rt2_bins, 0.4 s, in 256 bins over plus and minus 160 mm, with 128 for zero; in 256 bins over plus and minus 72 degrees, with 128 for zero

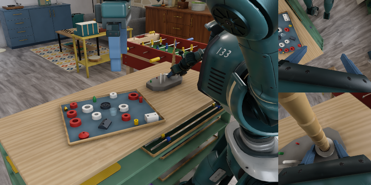R 180 -707 48, 40 -59 -70, -83 -56 0, 57. L 383 163 452, 0 0 -100, 0 100 0, 110. Base. Camera 308 679 622, 6 -89 -45, -100 -6 -1

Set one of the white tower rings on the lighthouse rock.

0 128 129 127 128 127 128 88 128 128 128 128 128 128 0 128 128 128
